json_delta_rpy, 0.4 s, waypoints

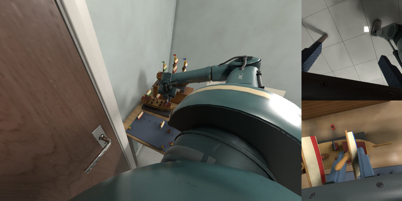R 356 -558 156, 12 -37 -92, -96 -29 0, 23. L 76 426 76, -1 1 -100, -1 -100 -1, 110. Base. Head -49 41. Camera 85 -63 621, 49 -57 -66, -75 -66 0

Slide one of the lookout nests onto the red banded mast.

{"right": {"position": {"x": 0.0, "y": 0.1, "z": 3.0}, "rotation": {"roll": 0.1, "pitch": 0.0, "yaw": 0.0}, "grip": 0.34}, "left": {"position": {"x": -0.1, "y": 0.1, "z": -0.1}}, "base": {"forward": -0.2, "left": 0.0, "turn_left": 0.0}}
